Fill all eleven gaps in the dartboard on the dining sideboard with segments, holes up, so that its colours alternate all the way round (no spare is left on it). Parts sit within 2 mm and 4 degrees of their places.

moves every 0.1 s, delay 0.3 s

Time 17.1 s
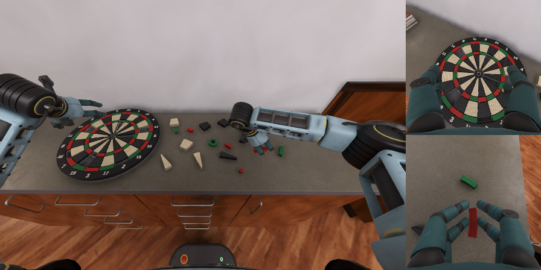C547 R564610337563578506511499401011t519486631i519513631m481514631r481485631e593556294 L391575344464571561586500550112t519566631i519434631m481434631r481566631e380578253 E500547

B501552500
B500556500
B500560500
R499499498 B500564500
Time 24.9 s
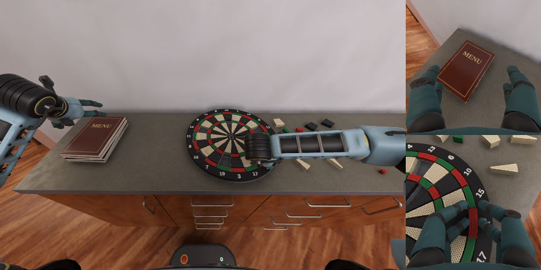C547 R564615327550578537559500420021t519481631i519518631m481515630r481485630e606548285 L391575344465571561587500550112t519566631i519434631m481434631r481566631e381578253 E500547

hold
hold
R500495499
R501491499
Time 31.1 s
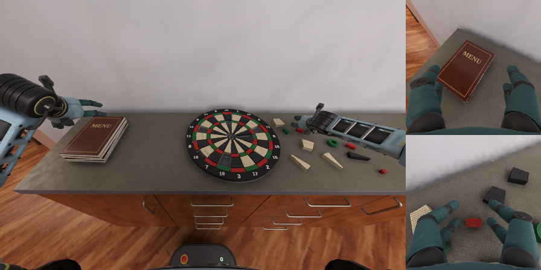C547 R629619380536566567588500453044t519471632i519531631m481531631r481469631e616552273 L391575344465571561587500550112t519566631i519434631m481434631r481566631e380578253 E500547

Rt500502499i500498499m500497499r500504499
R500500499t500505498i500493498m500491497r500509497
Rt500505498i500492498m500490497r500510497
R500498499
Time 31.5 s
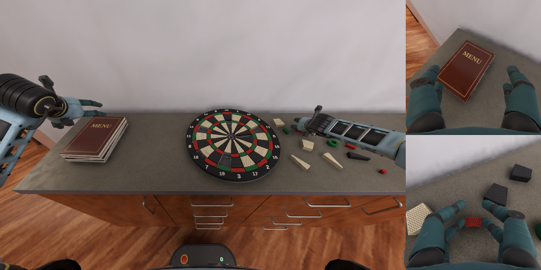C547 R629621380536566567588500453025t519480632i519522631m481523632r481477632e616553273 L391575344465571561587500550112t519566631i519434631m481434631r481566631e380578253 E500547

R499489499
R497478499i500499499
R486468501500498500500
R471466502500495500500
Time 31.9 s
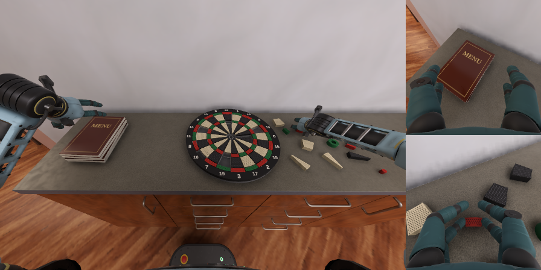C547 R629621380536566566588500453013t519485630i519515629m481522631r481478631e616552273 L391575344465571561587500550112t519566631i519434631m481434631r481566631e380578253 E500547

R455470505500493500500
R444477506500491500500
R438487507500490500500e490491514
R436493508500490500500
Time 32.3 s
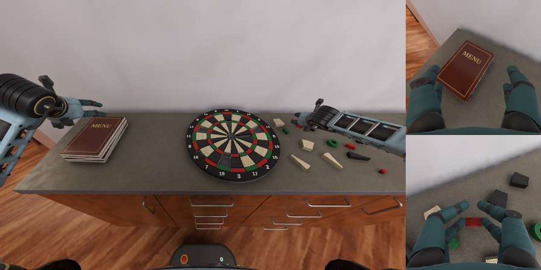C547 R624611380534566568590500456012t519485629i519514629m481522631r481478631e617550271 L391575344465571561587500550112t519566631i519434631m481434631r481566631e380578253 E500547

R435498508500490500500
R434499507500490500500
R434500507500490501500
R434499507500490501500
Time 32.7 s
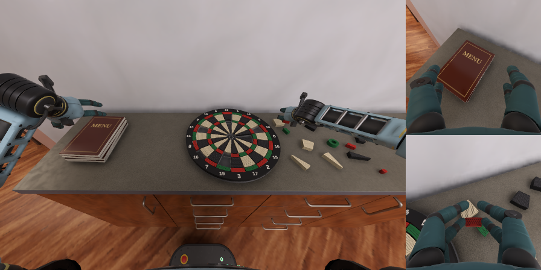C547 R603606383526566571594500465012t519485629i519514629m481522631r481478631e615547274 L391575344465571561587500550112t519566631i519434631m481434631r481566631e380578253 E500547

R435499507500490501500
R435499507500490500500e474497524
R435499507501490500500e472497524
R435499507501490500500
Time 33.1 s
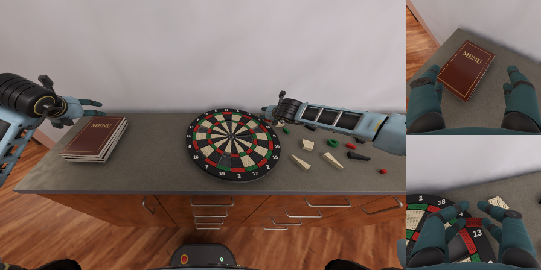C547 R581606386518566573597500476012t519485629i519514629m481522631r481478631e609546281 L391575344465571561587500550112t519566631i519434631m481434631r481566631e380578253 E500547

R435501507500490500500
R436504507500490501500
R440508506500491501500
R447511505500492501500
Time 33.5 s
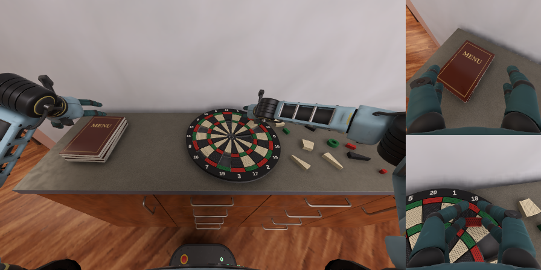C547 R559606389510565575599500487012t519485629i519514629m481522631r481478631e600546289 L391575344465571561586500550112t519566631i519434631m481434631r481566631e380578253 E500547

R461510503500494500500
R475507502501495500500
R488503500
hold
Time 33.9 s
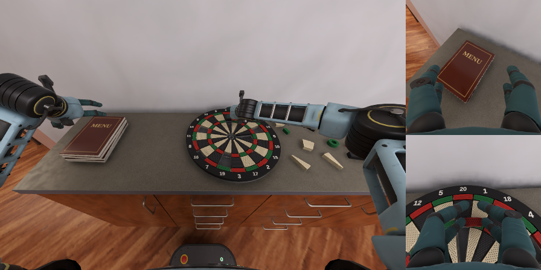C547 R539609391502566575600500497012t519485629i519514629m481522631r481478631e590548296 L391575344465571561586500550112t519566631i519434631m481434631r481566631e381578253 E500547

hold
hold
R501500499
hold
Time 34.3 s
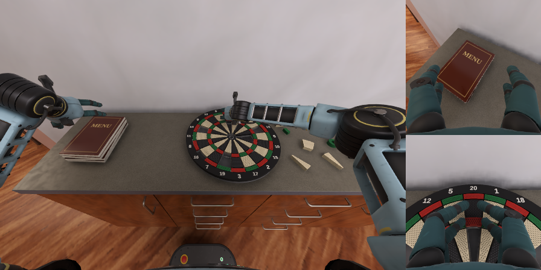C547 R535611391500565576600500500012t519485629i519514629m481522631r481478631e586549298 L391575344465571561587500550112t519566631i519434631m481434631r481566631e381578253 E500547

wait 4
R502499499
hold
hold
hold
R502505499
R502509500499500500500
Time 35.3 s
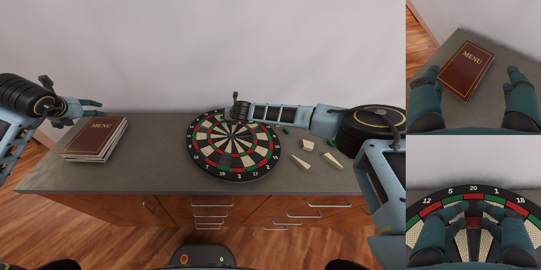C547 R535611392500565576600500501012t519485629i519514629m481522631r481478631e586549298 L391575344465571561587500550112t519566631i519434631m481434631r481566631e381578253 E500547

R502510500
R501507499e494501503
hold
hold
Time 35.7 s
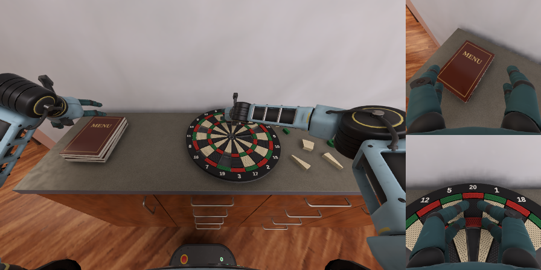C547 R535613392500566575600500501012t519485629i519514629m481522631r481478631e586550298 L391575344465571561587500550112t519566631i519434631m481434631r481566631e381578253 E500547

hold
hold
hold
R500499499
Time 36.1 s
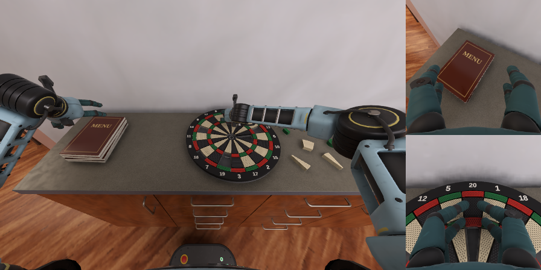C547 R535614392500566575600500500012t519485629i519514629m481522631r481478631e585550298 L391575344465571561587500550112t519566631i519434631m481434631r481566631e381578253 E500547

R500498499500501500500
R500499498
R500500498
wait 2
R501500499
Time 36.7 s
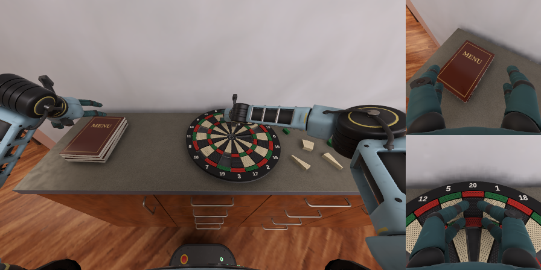C547 R535614392500566575600500500012t519485629i519514629m481522631r481478631e584550298 L391575344465571561587500550112t519566631i519434631m481434631r481566631e381578253 E500547

hold
hold
R501499499
R501498500
R501499500
R501500499
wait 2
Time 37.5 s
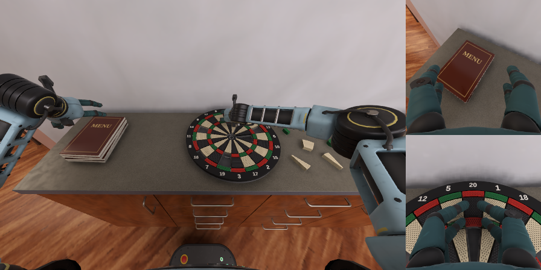C547 R535614392500566575600500500012t519485629i519514629m481522631r481478631e584550298 L391575344465571561587500550112t519566631i519434631m481434631r481566631e381578253 E500547

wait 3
Rt500499501i500501501m500492498r500507498
Rt500493501i500507502m500498499r500502499
Rt500487502i500513503m500505500r500495500
Rt500486501i500514502m500507500r500493500
Rm500507500r500493500
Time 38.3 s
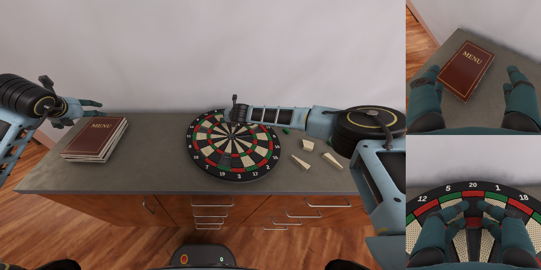C547 R535614392500566575600500500013t519485630i519515629m481522631r481478631e584550298 L391575344465571561587500550112t519566631i519434631m481434631r481566631e381578253 E500547

Rt500496500
Rm500502500r500498500
hold
hold
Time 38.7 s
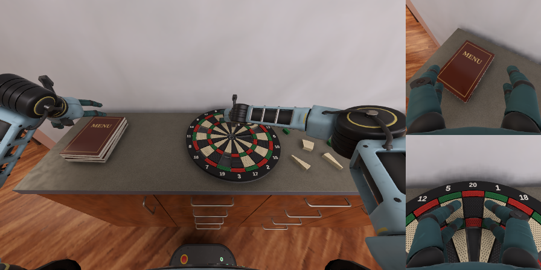C547 R535614392500566575600500500041t519471631i519528631m481529631r481471631e584550298 L391575344465571561587500550112t519566631i519434631m481434631r481566631e381578253 E500547

hold
R516490500499498500500t500488500i500512500m500511500r500489500
R532482501t500486500i500515500m500514500r500486500
R551480502499496501500
R562485502498496501500
R569492502498495500500
R571496502498495500500
